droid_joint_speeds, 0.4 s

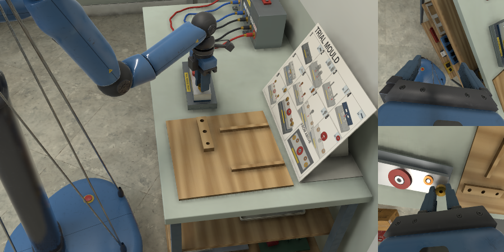R joints -16 17 87 0 -104 -168, 520 -87 90, 0 0 -100, 8 -100 0, 25. L joints 6 -61 143 -2 -52 -147, 200 233 124, 49 7 -87, 55 -80 24, 94. Torso joints 805. Base. Camera 34 -1085 968, 29 66 -69, 92 -40 0

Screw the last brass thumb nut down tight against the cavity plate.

[0.00, 0.00, -0.01, 0.00, 0.00, 0.75, 1.00, -0.01, 0.00, 0.00, 0.00, 0.00, 0.01, 0.00, 0.000, 0.000, 0.000, 0.000]
